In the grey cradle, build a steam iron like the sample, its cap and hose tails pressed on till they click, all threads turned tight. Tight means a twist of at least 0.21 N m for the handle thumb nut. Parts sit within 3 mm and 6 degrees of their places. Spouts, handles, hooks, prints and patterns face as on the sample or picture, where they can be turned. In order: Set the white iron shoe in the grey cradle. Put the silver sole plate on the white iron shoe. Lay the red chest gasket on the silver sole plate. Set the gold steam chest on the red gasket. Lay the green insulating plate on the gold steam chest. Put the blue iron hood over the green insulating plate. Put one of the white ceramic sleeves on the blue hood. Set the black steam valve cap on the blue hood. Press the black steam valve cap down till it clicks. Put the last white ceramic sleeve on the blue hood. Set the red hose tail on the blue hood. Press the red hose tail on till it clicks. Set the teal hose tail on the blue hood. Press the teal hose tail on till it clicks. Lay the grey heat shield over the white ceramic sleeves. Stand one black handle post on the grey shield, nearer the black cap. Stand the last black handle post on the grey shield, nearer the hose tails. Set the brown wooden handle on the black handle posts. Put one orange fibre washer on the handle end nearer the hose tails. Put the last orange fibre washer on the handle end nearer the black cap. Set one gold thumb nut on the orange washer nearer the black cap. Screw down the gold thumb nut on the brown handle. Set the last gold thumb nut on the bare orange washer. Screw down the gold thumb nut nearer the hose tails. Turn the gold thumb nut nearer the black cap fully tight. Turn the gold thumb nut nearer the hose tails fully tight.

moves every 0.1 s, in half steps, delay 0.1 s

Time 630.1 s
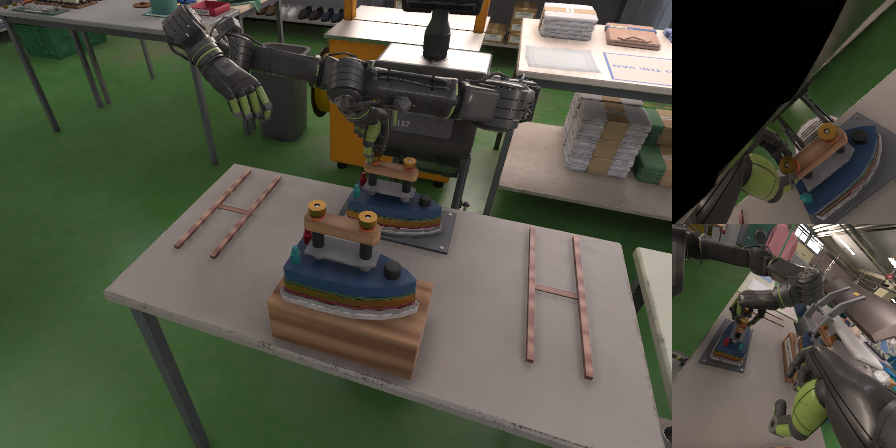C540 R455603457519598495576482438020t516522606i517571607m506544574r490541566l478539559e432594538 L518623457501600501455501410019t516471624i523435625m506439625r490457556l478459551e576587441

L505498501500396500500t501504500i500495500m500495500
L504496502500392500500t501504500m500492500r500500503l500500502
L502496503499390503500t500503500m500493500r500501504l500501503
L501496502499390503500t499501500i500499500m500496500r500502507l501502506
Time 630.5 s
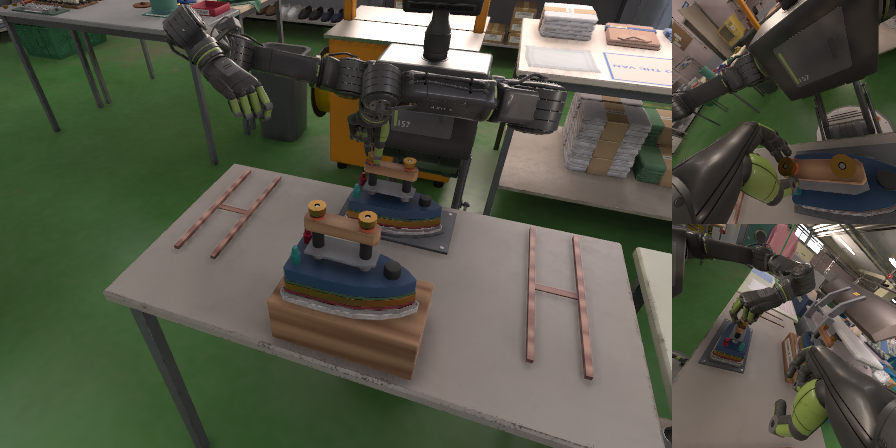C540 R456603457519598495576482438020t516522606i517571607m506544574r490541566l478539559e432595538 L518623456501600500523500403028t516476624i523431625m506433625r490458556l478459551e593585435

L501496502499390503500e593450513
L502496503499390503500r500500504l500500503
L502496503501392502500r500500502l500500502e560406555
L502498503501394502500r500500502l500500502
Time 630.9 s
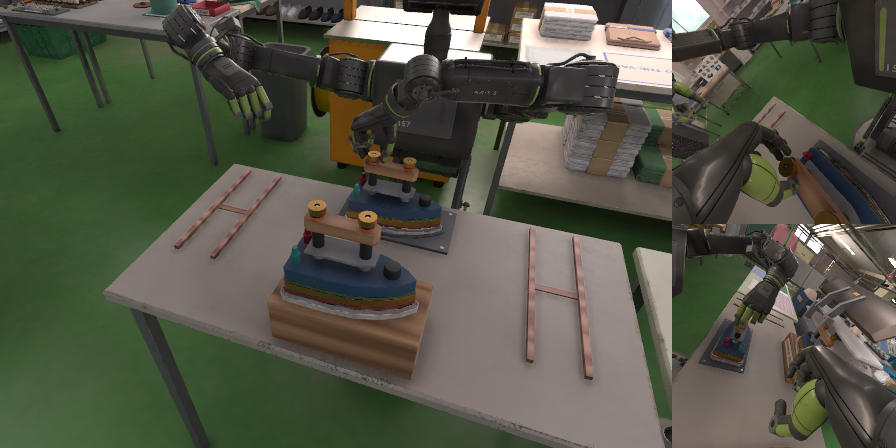C540 R455603457519598495576482438020t516522606i517571607m506544574r490541566l478539559e432595538 L518622456501600500586499449032t516477624i523430625m506429625r490459563l479461557e613575438

L500498504498396501500e504372614
L501498506498398501500r500500502e471368649
L502496503498400501500
L504496500498400501500
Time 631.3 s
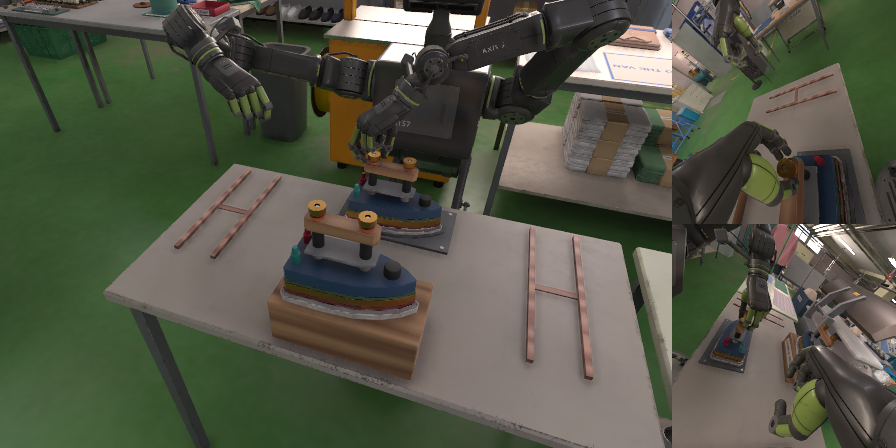C540 R455603458519598495576482438020t516522606i517571607m506544574r490541566l478539559e432595538 L518623457501600501597499523032t516477624i523430625m506429625r490459565l479461559e614549461

L503498498498398501500e426454636
L503498498498394501500e429486581
L501498497498392501500e430504531
L501498497498392501500e426518497
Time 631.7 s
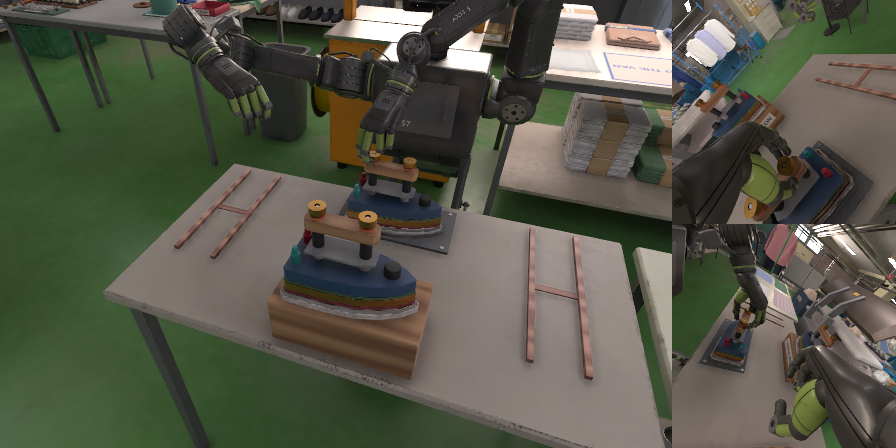C540 R455603458519598495576482438020t516522606i517571607m506544574r490541566l478539559e432594538 L518623457501600500554499584032t516477624i523430625m506429625r490459566l479461559e599538489

L500498500500420500500e443520482
L501500502500464500500
hold
hold
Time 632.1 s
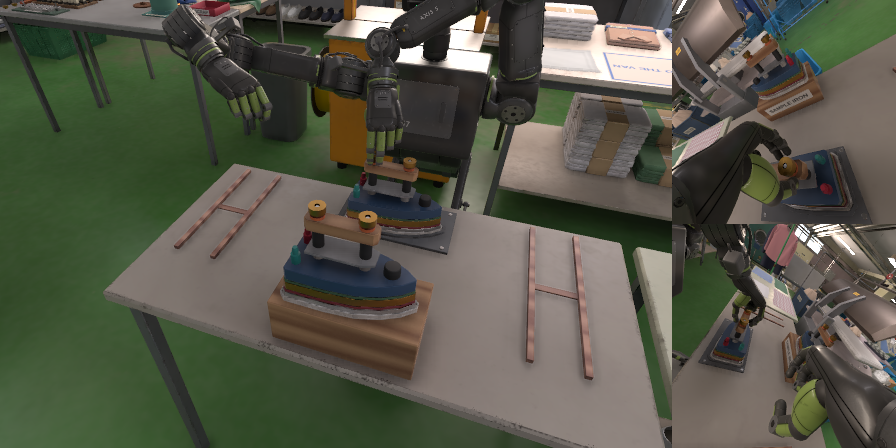C540 R455604458519598495576482438020t516522606i517571607m506544574r490541566l478539559e432594538 L518623457500600500501500600032t516477624i523430625m506429625r490459566l479461559e589540488

Li500501500
Lt499496500i500504500m501504500e500502488
L501498497
Lt500496500i500504500e502506480
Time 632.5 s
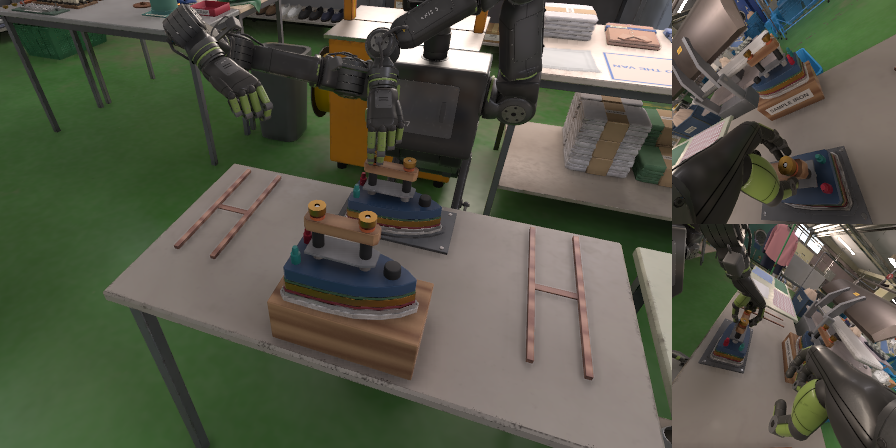C540 R455603458519598495576482438020t516522606i517571607m506544574r490541566l478539559e432594538 L518623457500600500501500600030t515476624i523431625m506430625r490459566l479461559e589541487

L502498499500502500500t500497500i500504500m500504500
Lt500501500i500504500m500504500e501506481
Li500505500m500504500e501506478
Lt500494499i500503499m499502499
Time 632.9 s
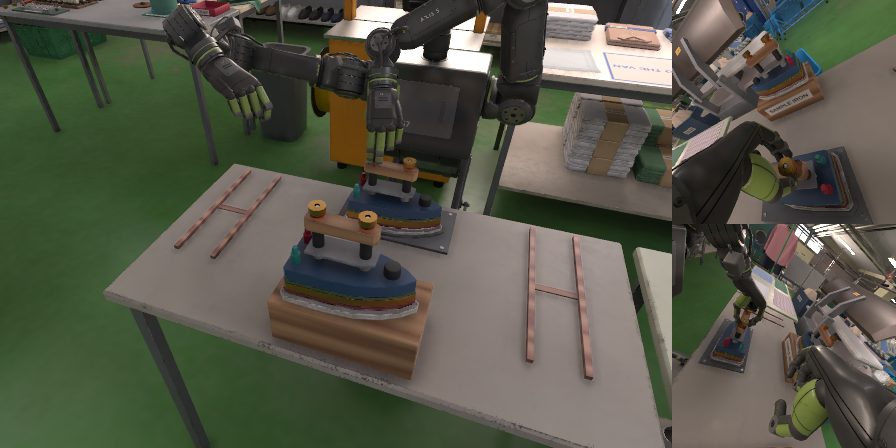C540 R455603458519598495576482438020t516522606i517571607m506544574r490541566l478539559e432594538 L518623456500600500502500600023t515473624i524436625m507435625r490459566l479461559e590542483

Lt502482495i499508497m499507497r500500497l500500498e500506484
L501498502500502500500t503472490i498512495m499511495
L503498501500504500500t503473490i498513495m500512495r500500497l501500497e505508476
L503498501500516500500m500512495r500500497e516514456
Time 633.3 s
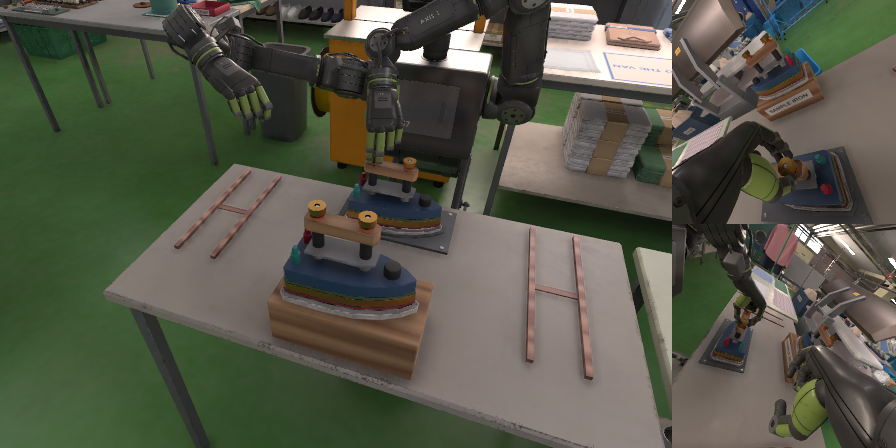C540 R455603458519598495576482438020t516522606i517571607m506544574r490541566l478539559e432594538 L518623456500600500503500600019t515471624i524438625m506436624r490459564l478460558e590543480

L502498499500530500500t502474491i498513496l501499498e527522435
L502498499501538502500t501473490i498514495m499513495r500500497l500499498e532528428
L502498499501538502500t500469487i497516494m499514494r500500497l500500498e532526440
L500498500500538500500t499465485i497518493m499514494l500500498
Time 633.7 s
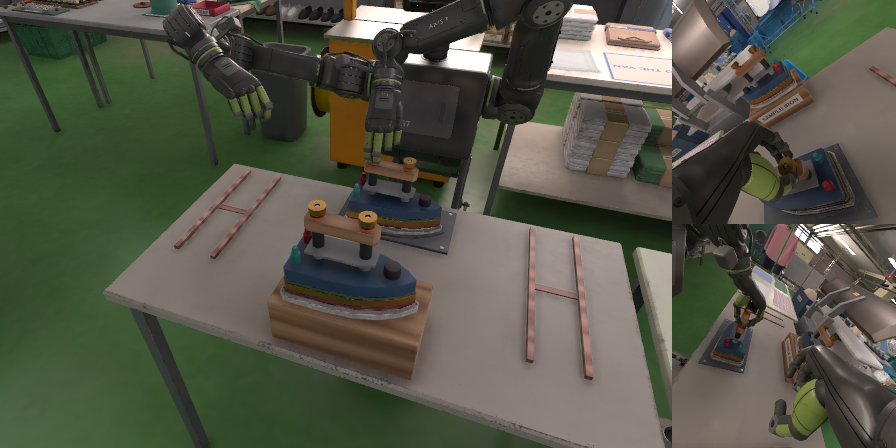C540 R456603458519598495576482438020t516522606i517571607m506544574r490541566l478539559e432594538 L518623456500600500521500598018t519471624i524438625m506438624r490459561l479460555e595547467

L501498502500538500500r500499497l500499498
L501498502500538500500t497466485l500499498
L501498502500540500500l500499498
L501498502501540502500t496466485r499499498
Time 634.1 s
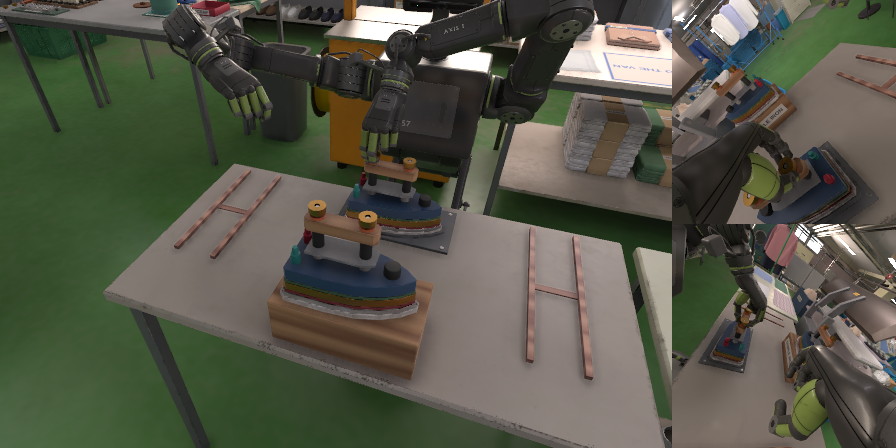C540 R455603458519598495576482438020t516522606i517571607m506544574r490541566l478539559e432594538 L518623456501600500547499588017t520470624i523437625m505439624r490459558l479459552e602551460

L501498502501538502500
L501498502500538500500
L501498502500540500500t495466484r500499499e527522475
L501498502500540500500
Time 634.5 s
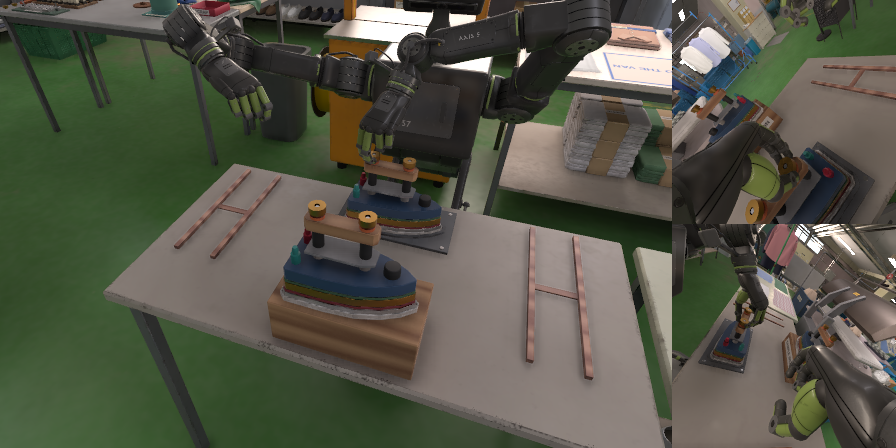C540 R455603458519598495576482438020t516522606i517571607m506544574r490541566l478539559e432594538 L518623456500600500570499572017t520470624i523437625m505439624r490458556l478458551e608555453

L501498502501538502500t494466484
L501498502501538502500
L503498501500540500500t493466484
L501498502500540500500
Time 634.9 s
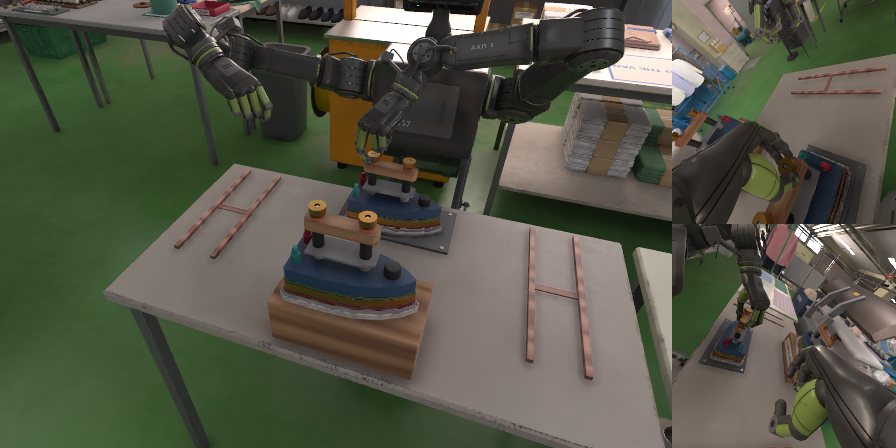C540 R455603458519598495576482438020t516522606i517571607m506544574r490541566l478539559e432594538 L518622457500600500587500550017t520470624i523437625m505439624r490457556l478458551e614561448

L501498502500540500500t492466484
L503498501500540500500
L502498499500540500500t491466484
L502498499500538500500t490467484m501515492e504534479
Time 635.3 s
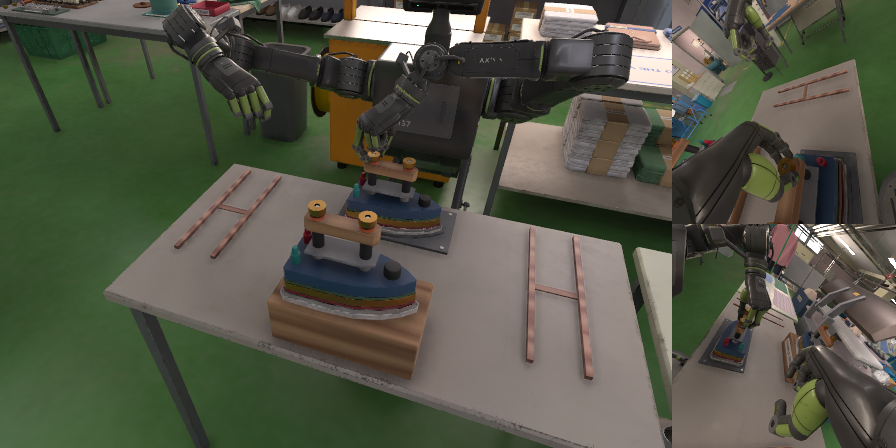C540 R455603458519598495576482438020t516522606i517571607m506544574r490541566l478539559e432594538 L518622457500600500597500523016t520469624i524438625m504438624r490457556l478458551e617569442

L500498500500536500500
L499498503500524500500
Lt497467485m501513494
hold
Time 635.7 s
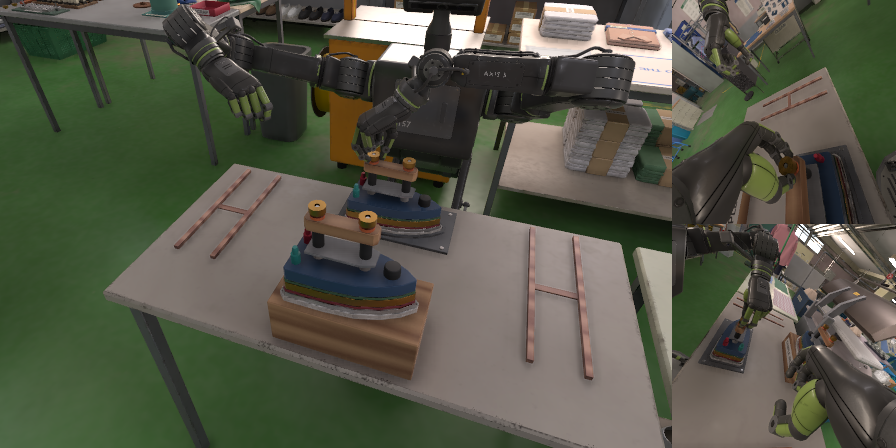C540 R455603457519598495576482438020t516522606i517571607m506544574r490541566l478539559e432595538 L518622456500600500600500500016t513470624i524437625m504439624r490457556l478458551e617575438

hold
Lt497482494i498509497m501506497
Lt499500500i500501500m500501500
Lt500502500i500498500m500498500
L502498503t499503500i500496500m500496500
L504498502502502499500t500505500i500493500m500492500r500501502l500501502
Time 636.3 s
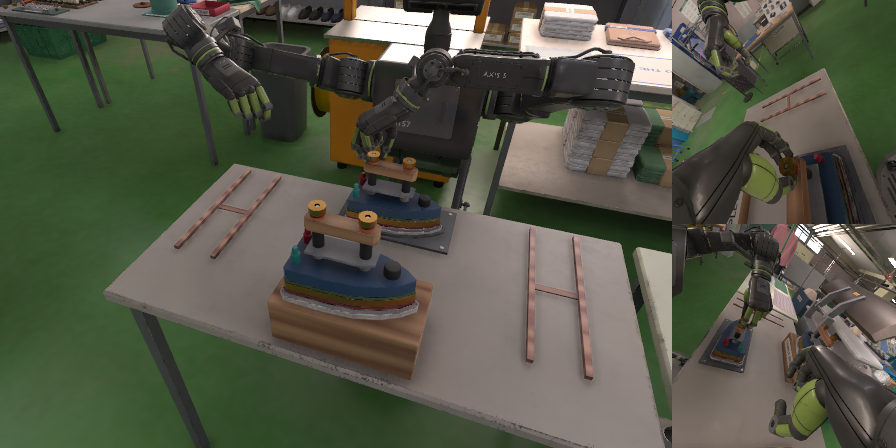C540 R455603457519598495576482438020t516522606i517571607m506544574r490541566l478539559e432595538 L518622456500600500600500500020t514473624i525436625m504439624r490457556l478458551e617575438

Lm501491501r500503503l501503503
Lt501503500i499497500m501494501r500502506l501502505
Lt501500500m501498501r500501504
Ll500500503
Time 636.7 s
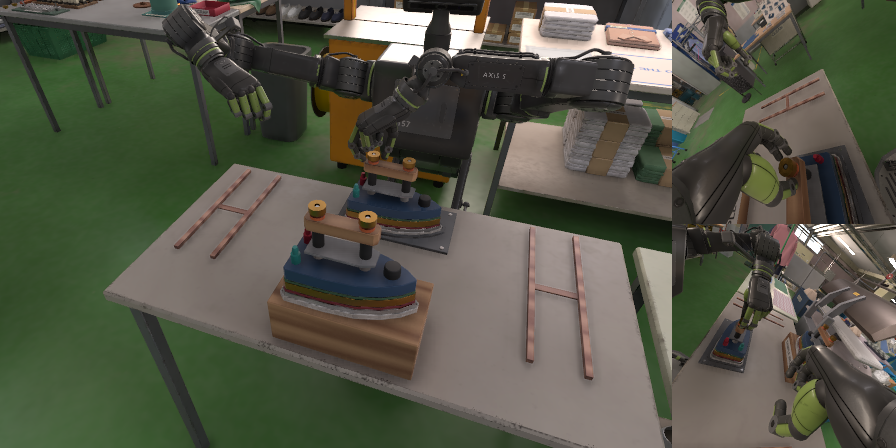C540 R455603458519598495576482438020t516522606i517571607m506544574r490541566l478539559e432595538 L518622456500600501600500499033t514477624i524430625m505429625r490460559l479461554e617576438

Lm501501500r500500502
Lr500500502l500500502
Lr500500502
Lr500500502l501500502
Lr500500502
L500498500r500500502l500500501
L500498500498478501500
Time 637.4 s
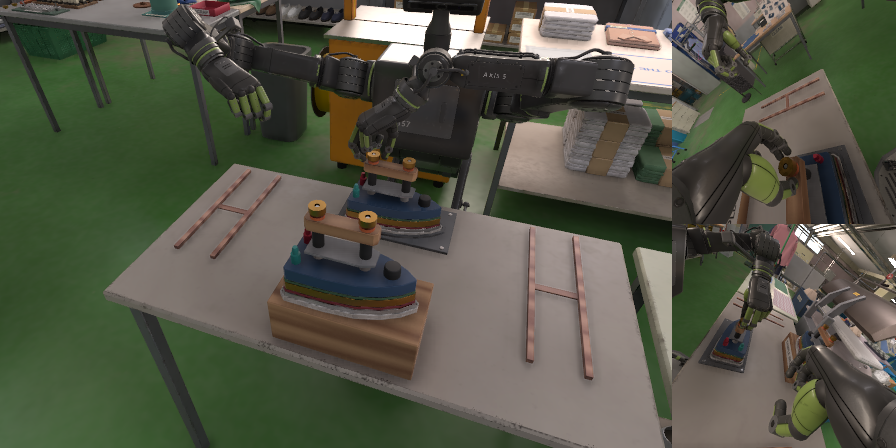C540 R455603458519598495576482438020t516522606i517571607m506544574r490541566l478539559e432595538 L518622456500600501600500499032t515477624i524430625m506430625r490460565l479461559e617576438

L503500501498442501500e495438540
L504498502498416501500
L502496503500408500500
L501498502500406500500e448422570
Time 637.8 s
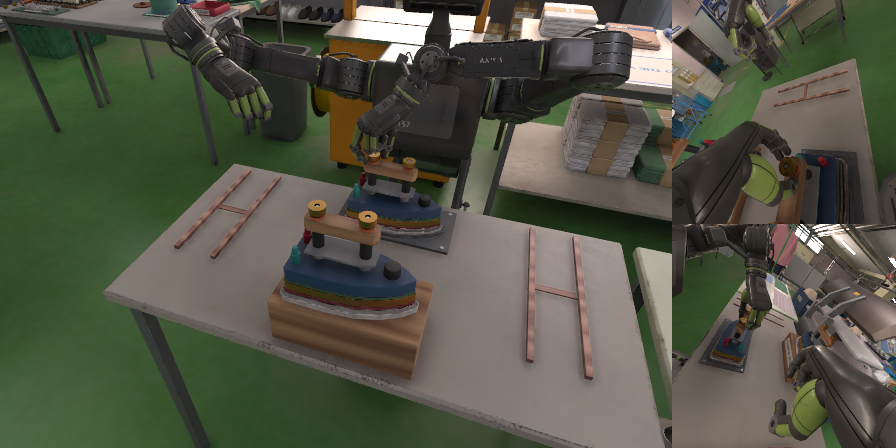C540 R455603457519598495576482438020t516522606i517571607m506544574r490541566l478539559e432595538 L518623456500600500594500535032t515477624i524430625m506430625r490460566l478461559e616565445

L502500499498404501500
L504498500498426501500
L503498501498464501500
hold
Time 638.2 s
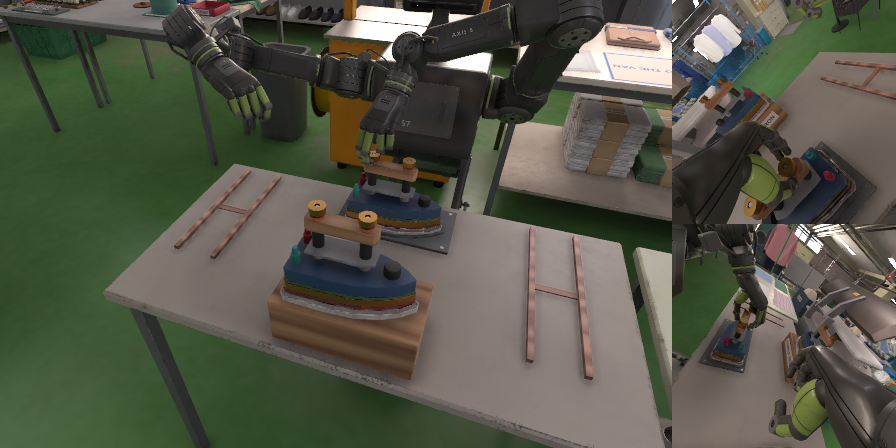C540 R455603458519598495576482438020t516522606i517571607m506544574r490541566l478539559e432594538 L518623457501600500554500584032t515477624i524430625m506430625r490460566l478461559e604551458

hold
L503498501
Lt500496500i500505500m500505500
hold
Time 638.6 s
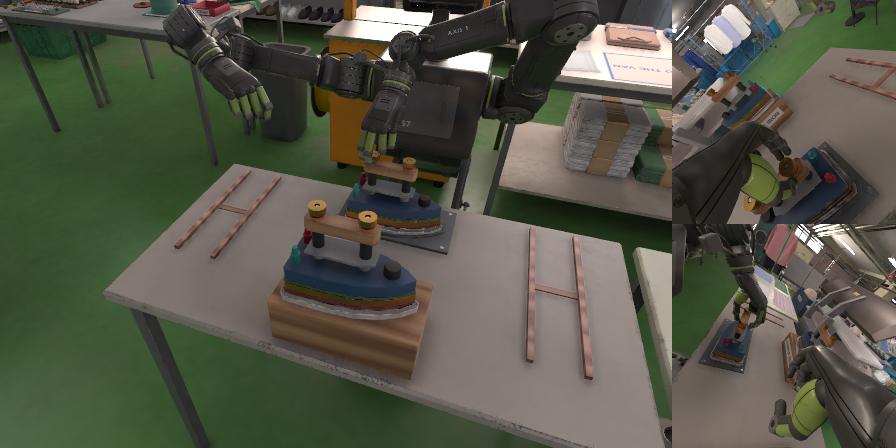C540 R455603457519598495576482438020t516522606i517571607m506544574r490541566l478539559e432594538 L518623456500600500551500586032t515477624i524430625m506430625r490460566l478461559e603551459

Lt500496500i500505500m500505500
L503498501503502501500t500499500i500505500m500505500
Lt500501500i500505500m500505500
Lt501500500i500501500m500501500
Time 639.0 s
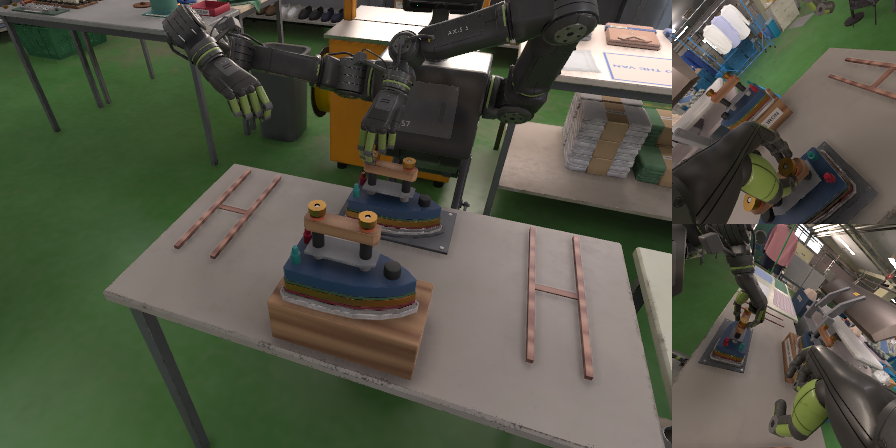C540 R455603458519598495576482438020t516522606i517571607m506544574r490541566l478539559e432594538 L518623456500600500551500586023t515474624i524435625m506435625r490460566l478461559e603551459

Lt501485496i499506498m499505497r500500499l501500499
Lt503471490i498512495m499511494r500500497l501500497
L503498501498502501500t504463484i497517493m499516492
Li497518493r500500497l501500497
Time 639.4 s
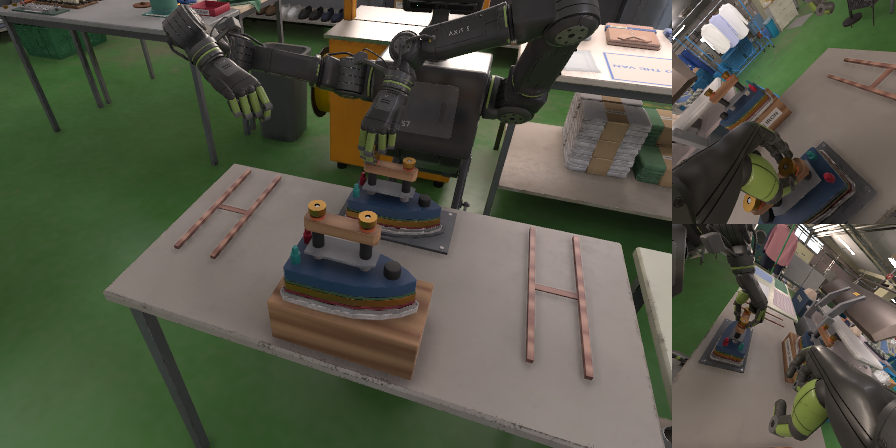C540 R455603458519598495576482438020t516522606i517571607m506544574r490541566l478539559e432594538 L518623456500600501552499586019t515472624i524437625m506438624r490460565l479461558e604551459

L502496499500508500500m500516493r500500497l501499497
L502496499500522500500i498519493
L503496501500532500500r500500497l500500498e524514481
L501498502500534500500l500500498
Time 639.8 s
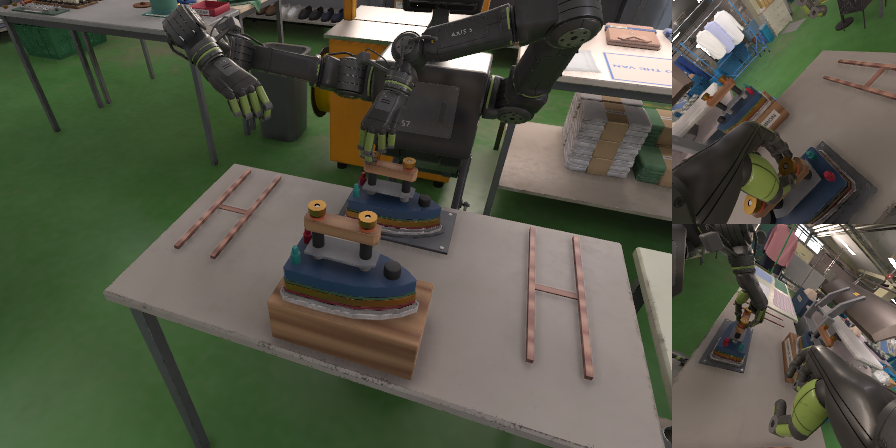C540 R455603458519598495576482438020t516522606i517571607m506544574r490541566l478539559e432594538 L518623456500600500558500581018t516471624i524437625m507439624r490460561l479460555e606553457

L499498503500534500500t501465485r500499497l500500498
L499496503501536502500
L499496505501536502500t497465485m499513494l500499499
L499498505501536502500r499499499
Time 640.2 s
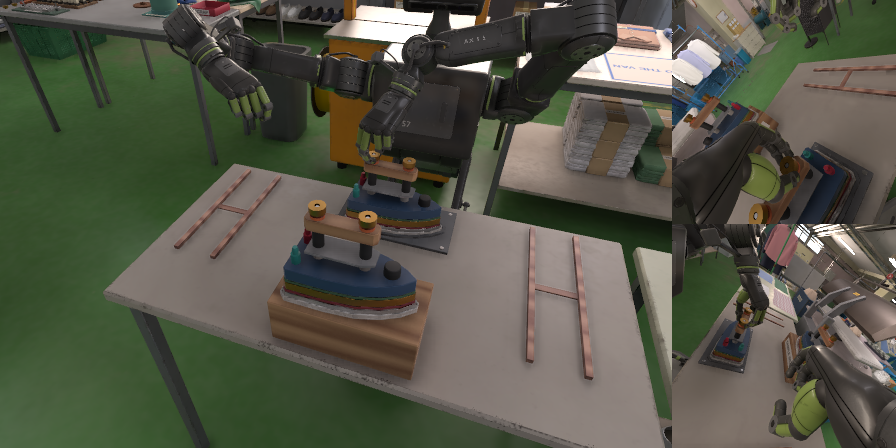C540 R455603457519598495576482438020t516522606i517571607m506544574r490541566l478539559e432595538 L518623456500600500577500564016t521471624i525437625m507440624r490459558l479460552e611557452

L499498505500536500500
L499496505500536500500t493466484l500499499e515524478
L499496505501538502500t490466484r500499499
L498496508501538502500
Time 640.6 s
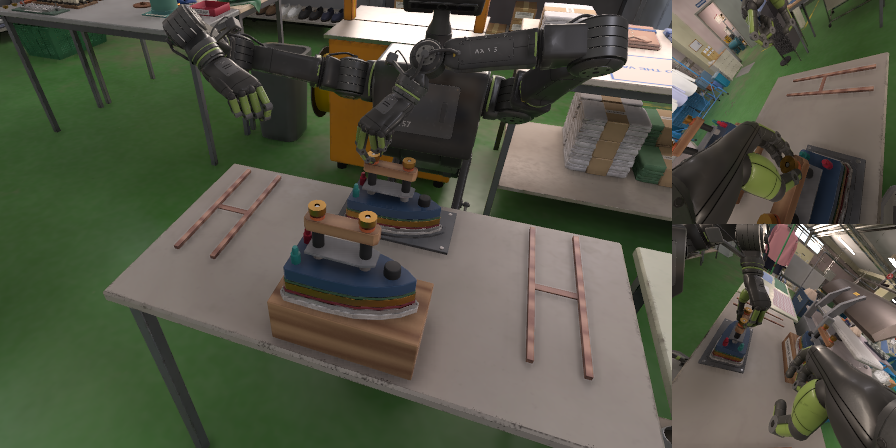C540 R455603457519598495576482438020t516522606i517571607m506544574r490541566l478539559e432595538 L518623455501600500590500543015t525469624i525437625m506442624r490458557l478459552e615563446

L498496508500538500500t488466484m500509495r500499499
L498496508500538500500
L500496507501538502500t486466484
L500496507503538501500
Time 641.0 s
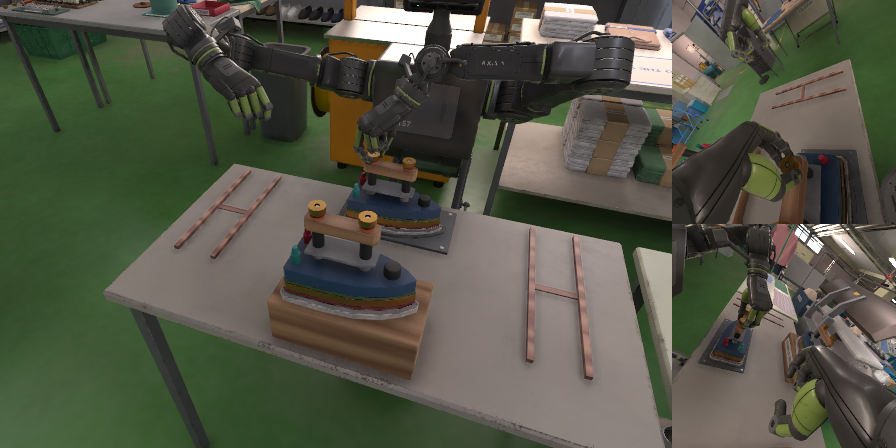C540 R455603457519598495576482438020t516522606i517571607m506544574r490541566l478539559e432594538 L518623455500600500598500519014t525469624i525437625m505442624r490457556l478459551e617570441

L500496507502530499500t485467484
L501496509500516500500
Lt485467484m500512494
hold
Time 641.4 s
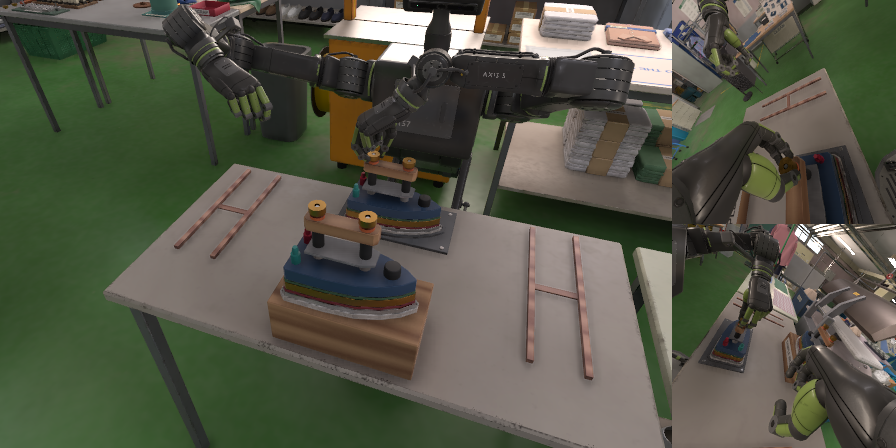C540 R455603458519598495576482438020t516522606i517571607m506544574r490541566l478539559e432594538 L518622457500600500600500500015t522469624i525438625m505439624r490457556l478459551e617575438

Lt489468485i497513495m500517492
Lt494483494i498506498m501509497
Lt501500500i500499500m501500500
L501498495t500502500i500498500m500498500
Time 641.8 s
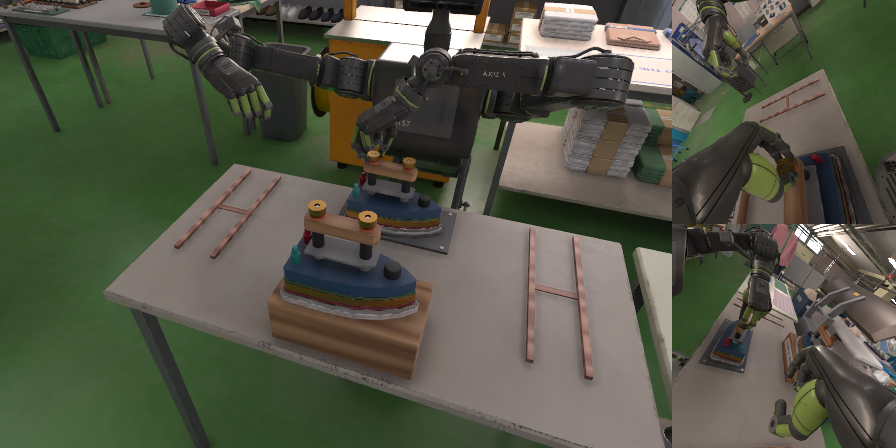C540 R455603458519598495576482438020t516522606i517571607m506544574r490541566l478539559e432594538 L518622457500600500600500499014t519469624i525441624m505437625r490457556l478459551e617575438

Lt499504500i500496500m500496500
Lt497507500i500492500m500493500r500501502l500501501
Lt495506500i499491500m501494500r500503503l501503503
Lt494505500i499493500m501497500r500502506l501502505
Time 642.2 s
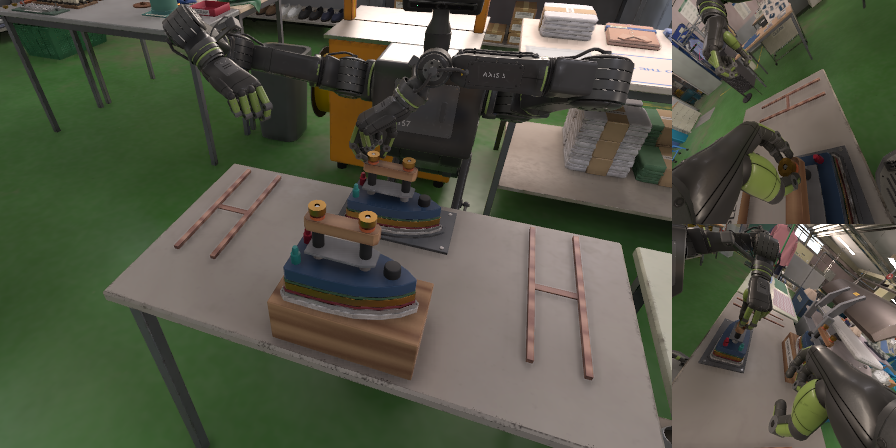C540 R455603458519598495576482438020t516522606i517571607m506544574r490541566l478539559e432594538 L518622456500600500600500499025t520474624i525436625m505433625r490458556l478459551e617575438

Lt497501500i499497500r500501504
Lr500500503l500500502
Lr500500502l500499503
Lr500500502
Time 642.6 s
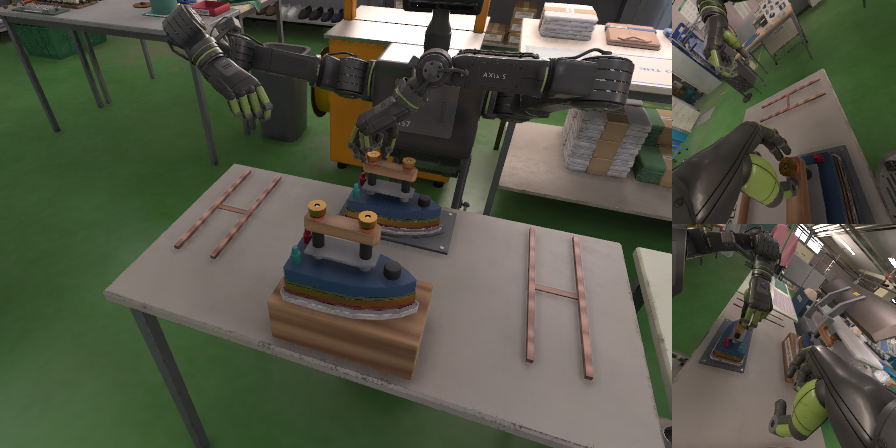C540 R455603457519598495576482438020t516522606i517571607m506544574r490541566l478539559e432594538 L518622456500600500600500499033t515478624i524429625m506430625r490460562l479461556e617575437

Lr500500502l500500503
Lr500500502
Lr500500502
hold
L501498502500482500500e499476514
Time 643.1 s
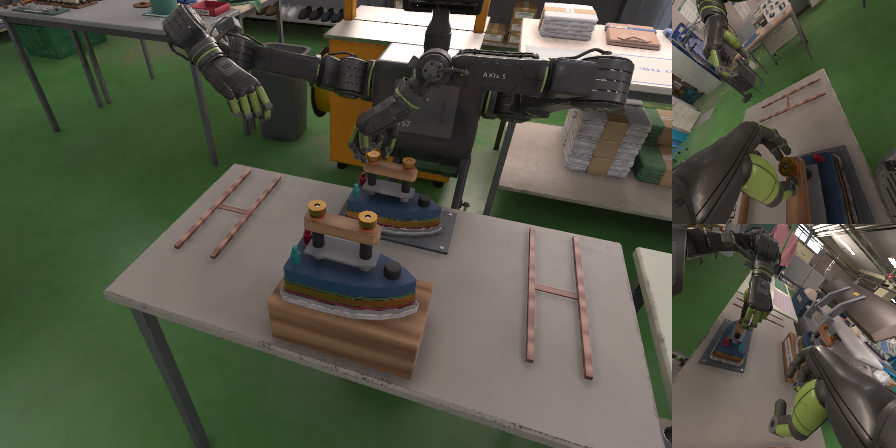C540 R455603457519598495576482438020t516522606i517571607m506544574r490541566l478539559e432594538 L518622456500600500600500499033t515477624i524429625m506430625r490460565l478461559e617575437

L501498502500450500500
L502498503500428500500
L504498502498422501500e476424558
L503498501498420501500
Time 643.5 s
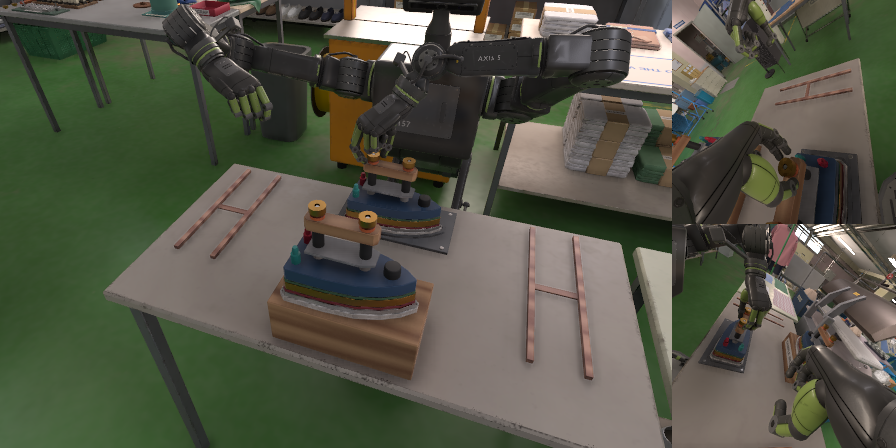C540 R455603458519598495576482438020t516522606i517571607m506544574r490541566l478539559e432595538 L518623457500600501593499537033t515477624i524429625m506430625r490460566l478461559e616566444

L502496499498420501500
L502498499500438500500e458456550
L503498501500470500500
L503498501500492500500
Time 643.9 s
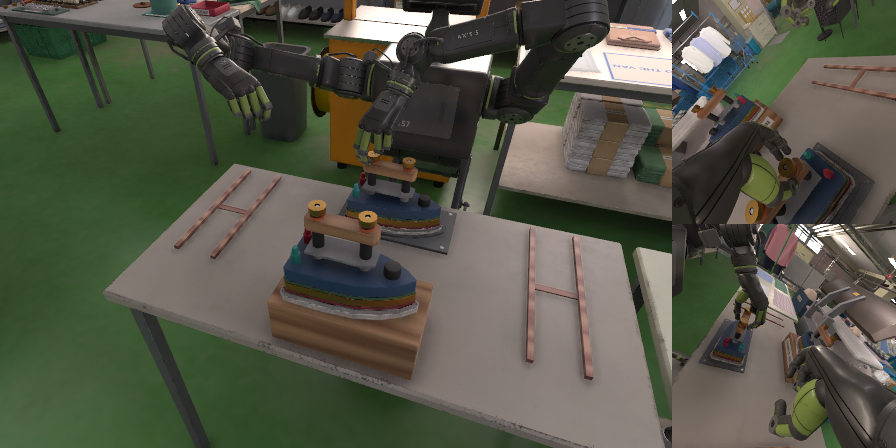C540 R455603458520598495576482438020t516522606i517571607m506544574r490541566l478539559e432595538 L518623456500600500565500576033t515477624i524429625m506430625r490460566l478461559e607553456

hold
L503498501
Lt500496500i500503500m501505500
hold
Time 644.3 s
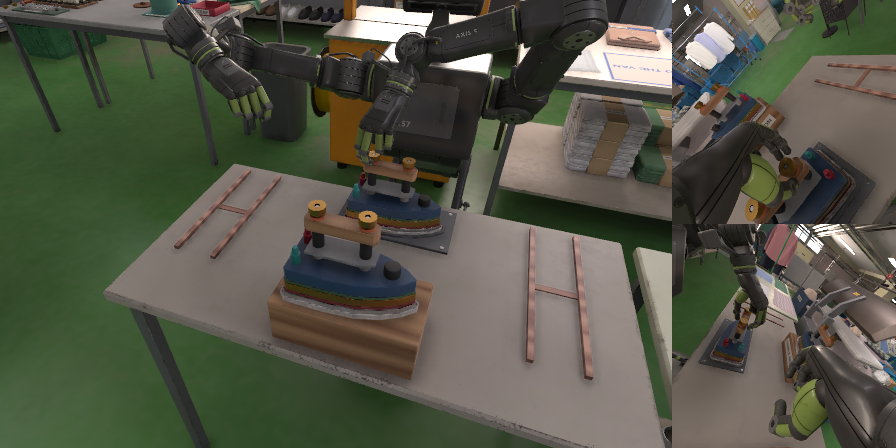C540 R455603457519598495576482438020t516522606i517571607m506544574r490541566l478539559e432595538 L518623456500600500564500577032t515477624i524429625m506430625r490460566l478461559e607553457

Lm500505500
Lt500497500i500503500m500505500
L502498499500502500500t500502500m500505500
Li500503501m500502500
